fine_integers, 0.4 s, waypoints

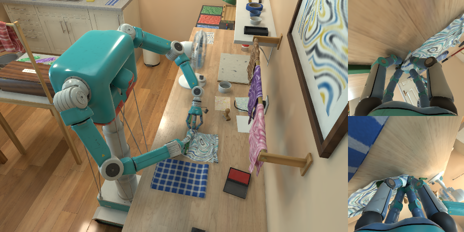R 407 -47 953, -1 71 -71, 0 71 71, 0, tips 0 -8 125, 6 0 126, 0 4 127, -7 0 128. L 462 127 935, 2 -67 -74, 100 2 0, 26, tips 0 20 123, 20 0 123, 0 -20 123, -20 0 123. Base. Camera 582 -909 2011, -16 71 -69, 98 22 -1
40684,-4727,95301,40,-28966,-11978,0,0,-814,12502,644,0,12559,0,415,12692,-654,0,12794,46237,12686,93523,17696,18119,-6779,2593,0,1966,12338,1980,0,12305,0,-1967,12303,-1954,0,12306,0,0,0

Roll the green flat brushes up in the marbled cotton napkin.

40693,-4727,95296,37,-28963,-11975,0,0,840,11551,-1551,0,11174,0,-1980,11246,2033,0,11299,46304,11326,93595,17719,18102,-6753,2630,0,2030,12334,2015,0,12318,0,-2001,12316,-1989,0,12318,16,1,-1
